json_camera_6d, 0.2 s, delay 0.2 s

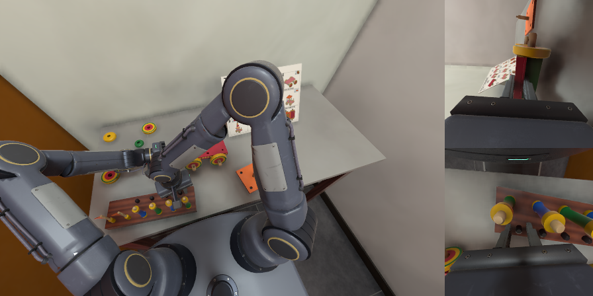R -163 174 643, -1 55 83, -90 37 -25, 31. L -161 12 713, 95 -15 29, -14 60 79, 17. Base. Camera 670, 0 -57 -82
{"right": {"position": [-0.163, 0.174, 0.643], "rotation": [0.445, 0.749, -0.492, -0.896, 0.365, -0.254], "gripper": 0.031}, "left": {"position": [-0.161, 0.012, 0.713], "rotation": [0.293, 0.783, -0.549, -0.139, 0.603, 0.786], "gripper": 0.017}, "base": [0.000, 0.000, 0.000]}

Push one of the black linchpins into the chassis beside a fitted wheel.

{"right": {"position": [-0.163, 0.174, 0.643], "rotation": [0.445, 0.749, -0.492, -0.896, 0.365, -0.254], "gripper": 0.000}, "left": {"position": [-0.161, 0.011, 0.712], "rotation": [0.293, 0.783, -0.549, -0.125, 0.601, 0.790], "gripper": 0.000}, "base": [0.000, 0.000, -0.001]}
